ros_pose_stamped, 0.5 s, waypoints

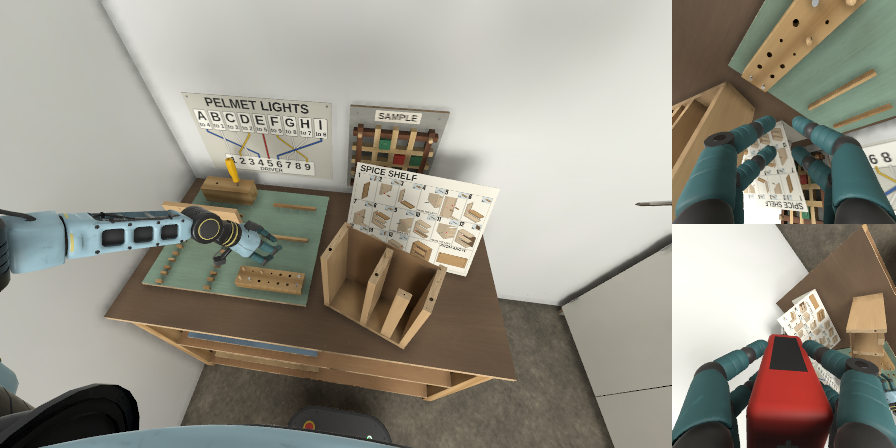R 366 -400 628, 63 1 -78, -60 65 -48, 33, tips 19 -23 130, 19 26 130, -19 24 130, -19 -25 131. L 506 244 188, 34 -41 -84, 74 68 -3, 16, tips 18 16 131, 19 -16 131, -19 -16 131, -19 16 131. Base. Head 8 52. Camera 128 9 816, 61 9 -79, 14 -99 0
right_pose: {position: {x: 0.3657, y: -0.3999, z: 0.6281}, orientation: {x: -0.398, y: 0.855, z: -0.138, w: 0.303}}
right_gripper: {position: 0.0334}
right_thumb: {thumb_x: 0.0195, thumb_y: -0.0231, thumb_z: 0.1298}
right_index: {index_x: 0.0186, index_y: 0.0265, index_z: 0.1302}
right_middle: {middle_x: -0.0186, middle_y: 0.0235, middle_z: 0.1299}
right_ring: {ring_x: -0.0186, ring_y: -0.0253, ring_z: 0.1307}
left_pose: {position: {x: 0.5060, y: 0.2440, z: 0.1881}, orientation: {x: 0.382, y: 0.881, z: -0.126, w: 0.250}}
left_gripper: {position: 0.0163}
left_thumb: {thumb_x: 0.0184, thumb_y: 0.0160, thumb_z: 0.1313}
left_index: {index_x: 0.0186, index_y: -0.0165, index_z: 0.1314}
left_middle: {middle_x: -0.0186, middle_y: -0.0159, middle_z: 0.1307}
left_ring: {ring_x: -0.0186, ring_y: 0.0163, ring_z: 0.1308}
base: {forward: 0.0000, left: 0.0000, turn_left: 0.000}
head: {pan: 0.139, tilt: 0.906}

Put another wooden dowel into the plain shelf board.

right_pose: {position: {x: 0.3653, y: -0.3995, z: 0.6289}, orientation: {x: -0.398, y: 0.855, z: -0.138, w: 0.303}}
right_gripper: {position: 0.0187}
right_thumb: {thumb_x: 0.0183, thumb_y: 0.0140, thumb_z: 0.1097}
right_index: {index_x: 0.0176, index_y: -0.0285, index_z: 0.0852}
right_middle: {middle_x: -0.0196, middle_y: -0.0284, middle_z: 0.0889}
right_ring: {ring_x: -0.0196, ring_y: 0.0297, ring_z: 0.0857}
left_pose: {position: {x: 0.5086, y: 0.2929, z: 0.0949}, orientation: {x: 0.369, y: 0.885, z: -0.109, w: 0.261}}
left_gripper: {position: 0.0164}
left_thumb: {thumb_x: 0.0184, thumb_y: 0.0161, thumb_z: 0.1313}
left_index: {index_x: 0.0186, index_y: -0.0168, index_z: 0.1317}
left_middle: {middle_x: -0.0186, middle_y: -0.0160, middle_z: 0.1307}
left_ring: {ring_x: -0.0186, ring_y: 0.0157, ring_z: 0.1307}
